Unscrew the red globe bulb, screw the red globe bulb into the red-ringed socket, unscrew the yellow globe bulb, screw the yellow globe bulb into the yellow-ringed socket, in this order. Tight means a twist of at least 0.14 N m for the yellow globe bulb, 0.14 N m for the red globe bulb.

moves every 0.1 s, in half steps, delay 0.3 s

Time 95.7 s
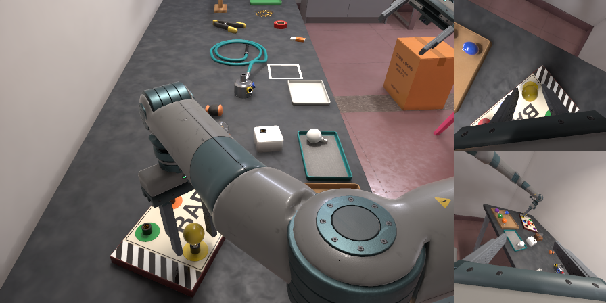C539 R614585479423526441436460566128e721619481 L484634353510599486423499436061e527562292

L501498502502376516500
L500498500500384515500
L500498500498398512500
L501496502499422509500
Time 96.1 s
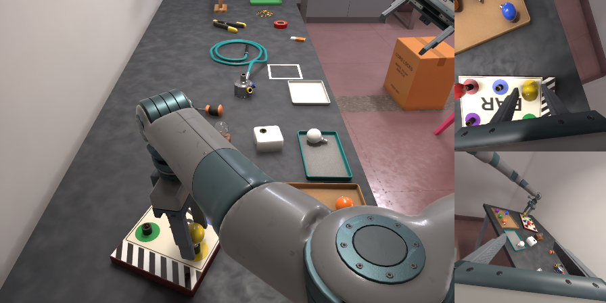C539 R614585479423526441436460566128e721619481 L484634354508600498483499401061e529561286

L502496499498448505500
L502496499499472503470
hold
hold
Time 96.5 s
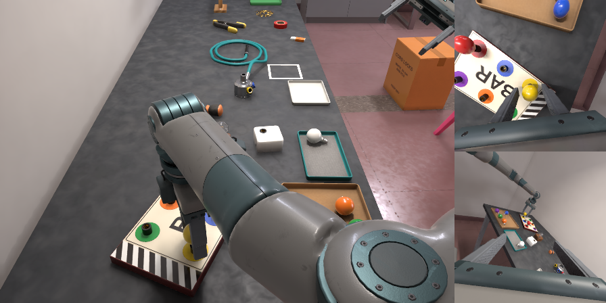C539 R614585479423526441436460566128e721619481 L484635354501600500541500409061e530560282

L504498499
L504498499500514500500
L504498499500538500500
L504498499500570500504
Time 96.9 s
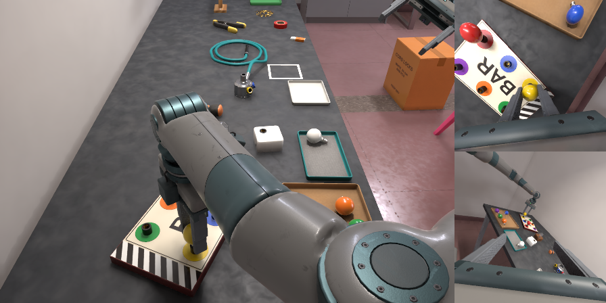C539 R614585479423526441436460566128e721619481 L484634354500600500552500414038e530560282

L504500499500604500500
L504500499500628500500
L504500499500640500500e499496503
L504500499500646500500
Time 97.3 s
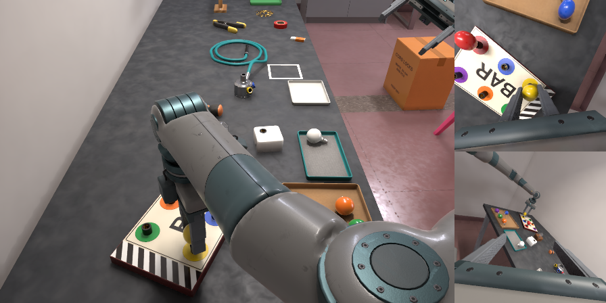C539 R614585479423526441436460566128e721619481 L484634354500600500536500407038e530560282

L504500499500648500500
L502500499500648500500
L502500499500648500500
L502500499500648500500
